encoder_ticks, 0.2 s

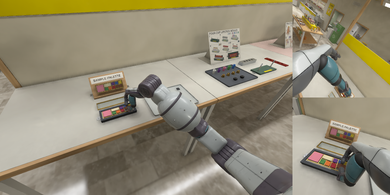R joints 54 31 -25 110 35 -79 42, 751 -141 33, 0 32 -95, 100 -2 -1, 6, tips 24 38 134, 27 73 136, 9 56 78. L joints 125 43 -56 135 48 -115 149, 621 100 580, 76 -48 -44, -53 -85 0, 119, tips 21 14 152, 30 -130 154, 6 -130 154. Torso joints 450. Head -23 40. Camera 210 -33 565, 70 -30 -65, -39 -92 0
2666,2398,1765,3297,2444,1148,2521,6,24,38,134,27,73,136,9,56,78,3468,2532,1409,3588,2595,742,3741,119,21,14,152,30,-130,154,6,-130,154,450,1789,2505

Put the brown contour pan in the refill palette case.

2665,2398,1764,3296,2443,1150,2520,0,25,44,131,28,67,133,9,56,78,3468,2532,1409,3588,2595,742,3741,119,21,13,152,30,-130,154,6,-130,154,450,1789,2505
